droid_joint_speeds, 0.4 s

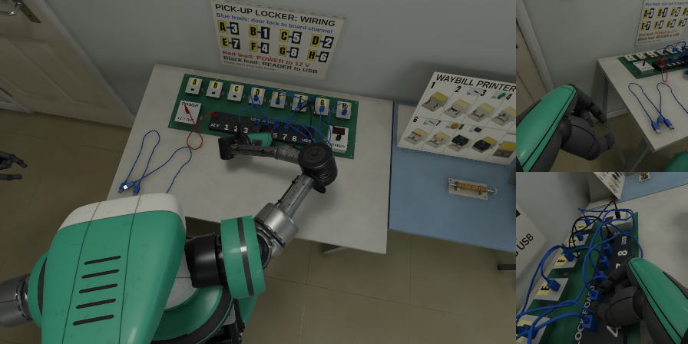R joints 100 53 -119 113 34 -104 -155, 526 -351 44, 76 -30 -58, -42 -90 -9, 1, tips 16 37 124, 17 61 127, 7 45 62, -10 43 56, -22 42 51. L joints 75 98 -63 88 144 -74 -26, 423 431 215, -19 -58 -79, -92 38 -6, 9, tips 15 -29 124, 15 -64 126, 7 -43 74, -10 -40 66, -21 -39 59. Torso joints 206. Base. Camera 12 -231 1061, 31 -6 -95, -17 -98 0

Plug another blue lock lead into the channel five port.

[0.02, 0.02, 0.01, 0.03, 0.01, -0.02, -0.02, 1.00, 0.000, -0.003, 0.003, -0.001, 0.003, 0.003, 0.000, 0.000, 0.000, 0.000, 0.000, 0.000, 0.000, 0.000, 0.000, 0.00, 0.01, -0.01, 0.01, 0.01, 0.00, -0.01, 0.90, 0.000, 0.000, 0.000, 0.000, 0.000, 0.000, 0.000, 0.000, 0.000, 0.000, 0.000, 0.000, 0.000, 0.000, 0.000, 0.001, 0.000, 0.000, 0.002]
